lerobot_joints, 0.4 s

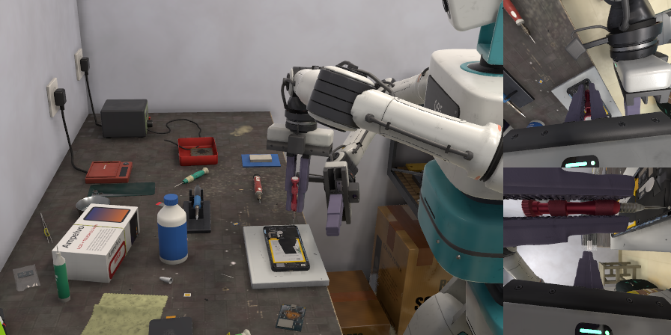R joints 31 65 -74 126 -7 22 -29, 311 -11 86, 15 99 -5, -16 -3 -99, 0. L joints 105 -17 -104 73 107 -85 162, 380 -128 74, 3 13 -99, -97 24 0, 11. Torso joints 275. Base. Camera 432 973 646, 3 -91 -41, -100 -4 1
{"right_j1.pos": 31.4, "right_j2.pos": 65.1, "right_j3.pos": -74.1, "right_j4.pos": 126.0, "right_j5.pos": -7.2, "right_j6.pos": 21.6, "right_j7.pos": -28.8, "right_grip.pos": 0, "left_j1.pos": 104.8, "left_j2.pos": -17.2, "left_j3.pos": -103.7, "left_j4.pos": 72.7, "left_j5.pos": 106.8, "left_j6.pos": -84.8, "left_j7.pos": 162.3, "left_grip.pos": 9, "t1.pos": 275.3, "forward.pos": 0.0, "left.pos": 0.0, "turn_left.pos": 0.0}

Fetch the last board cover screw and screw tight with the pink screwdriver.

{"right_j1.pos": 31.4, "right_j2.pos": 65.1, "right_j3.pos": -74.1, "right_j4.pos": 126.0, "right_j5.pos": -7.2, "right_j6.pos": 21.6, "right_j7.pos": -28.7, "right_grip.pos": 0, "left_j1.pos": 104.1, "left_j2.pos": -16.5, "left_j3.pos": -103.1, "left_j4.pos": 74.9, "left_j5.pos": 104.1, "left_j6.pos": -84.2, "left_j7.pos": 152.4, "left_grip.pos": 0, "t1.pos": 275.1, "forward.pos": 0.0, "left.pos": 0.1, "turn_left.pos": 0.0}
